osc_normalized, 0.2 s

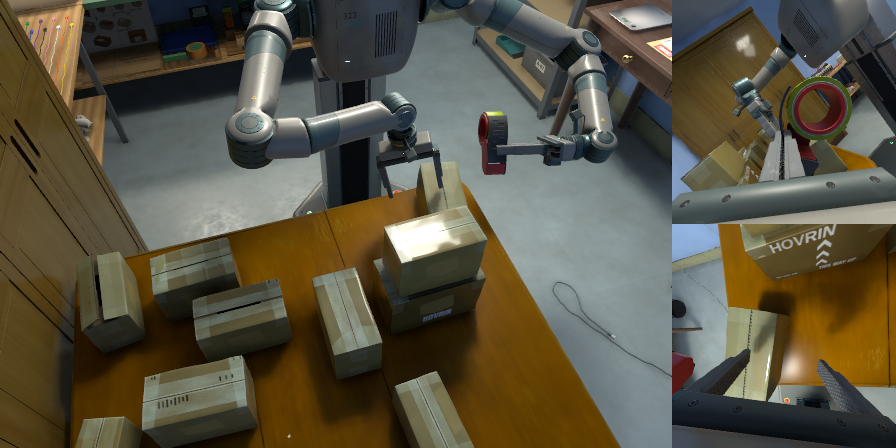R 467 27 140, 5 23 -97, -23 -95 -24, 122. L 462 260 210, -24 -97 0, -83 21 -52, 3. Base. Camera 1307 -359 1085, -63 12 -77, 24 97 -4

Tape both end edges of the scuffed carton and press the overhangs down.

[0.042, 0.172, 0.051, -0.124, 0.030, 0.002, -0.91, 0.317, -0.019, -0.003, 0.000, 0.000, 0.000, 1.00, 0.000, 0.000, 0.000]
